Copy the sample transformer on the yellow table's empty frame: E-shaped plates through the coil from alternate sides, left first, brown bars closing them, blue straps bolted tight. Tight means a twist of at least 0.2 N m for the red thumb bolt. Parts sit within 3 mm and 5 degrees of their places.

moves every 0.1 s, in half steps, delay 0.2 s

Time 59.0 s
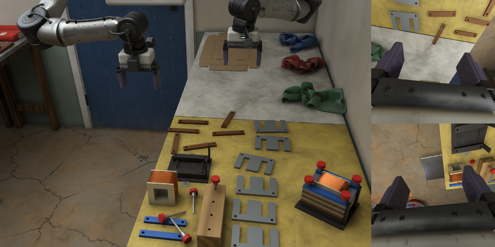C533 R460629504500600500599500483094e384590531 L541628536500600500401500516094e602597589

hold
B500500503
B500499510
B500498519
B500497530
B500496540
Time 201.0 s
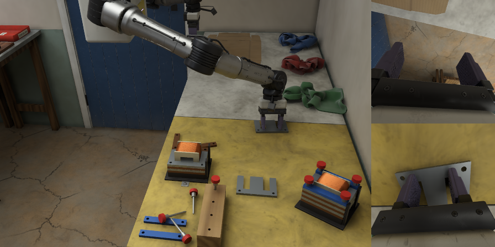C533 R573698543498596472400500505050e509615524 L504658703500600500487500401094e449627762

R500500500500500500460
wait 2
R500494500
R497488499500504500500
R491478495499514498500
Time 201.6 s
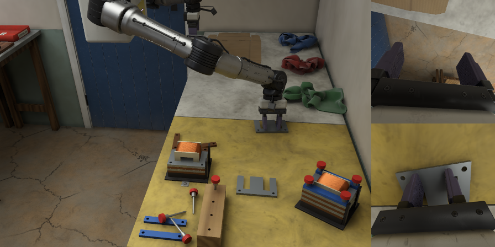C533 R573698543498596472400500506039e509615524 L504658703500600500487500401094e449627762

R481472493500524500500
R468468488500538500500e492476468
R458468484500552500500
R447468480500564500500
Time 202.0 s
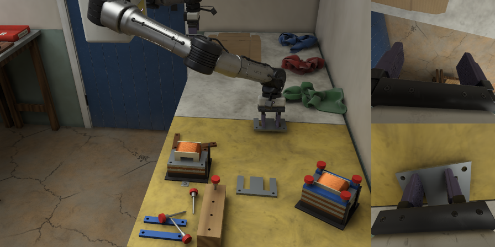C533 R570694542495596472402500518039e508611519 L504658703500600500487500401094e449627762

R440468479501572502500
R438466480501576502500
R438466480500578500500e464484444
R440466479500576500500e458484442
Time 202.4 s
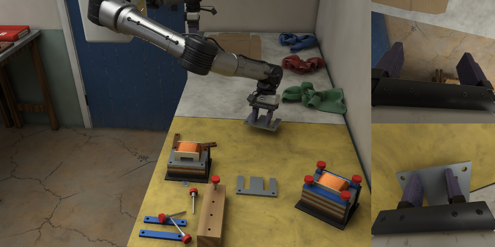C533 R558688538483596477420500560039e502609509 L504658703500600500487500401094e449627762

R441466481502576499500e453482440
R439466482502578499500
R439466482501576502500
R440470479501576502500
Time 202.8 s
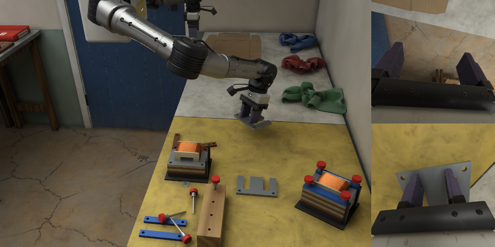C533 R546681534474596489463500593039e493605497 L504658703500600500487500401094e449627762

R440474479500576500500
R438480480500576500500
R438486480502576499500e427486450
R437492478502576499500e424486453
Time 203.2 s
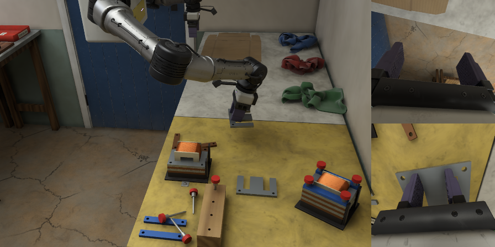C533 R533676530472596504516501599039e480604485 L504658703500600500487500401094e449627762

R437496478500576500500e418488456
R436498476501576502500e416486459
R439500477500576500500
R439504477500576500500
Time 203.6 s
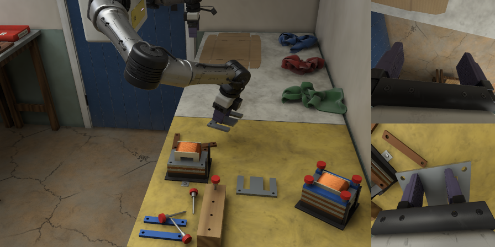C533 R520675526479596518565500576039e463601476 L504658703500600500487500401094e449627762

R442510478500574500500
R444516477502574499500
R449522479500570500500
R456522480500562500500
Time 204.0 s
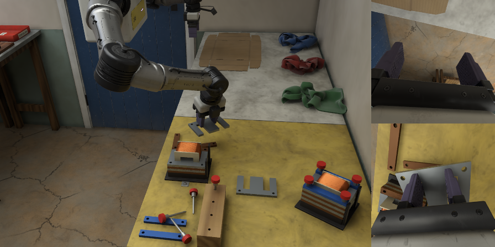C533 R508676522491596527595500531039e446598471 L504658703500600500487500401094e449627762

R467520484500550500500
R477514488500534500500
R486508493500520500500
hold
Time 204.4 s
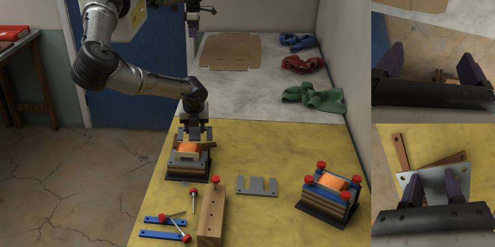C533 R499681518503596528599500490039e436596469 L504658703500600500487500401094e449627762

hold
R502498499498500501500
hold
hold
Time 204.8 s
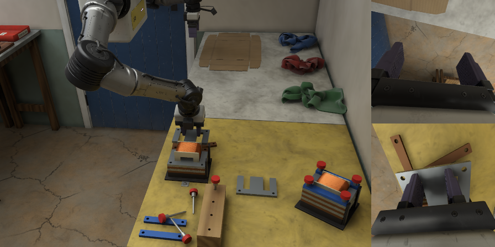C533 R498682518505596528599500484039e435596469 L504658703500600500487500401094e449627762

R500498496
R500500491
R502502484502500499500
R502502479
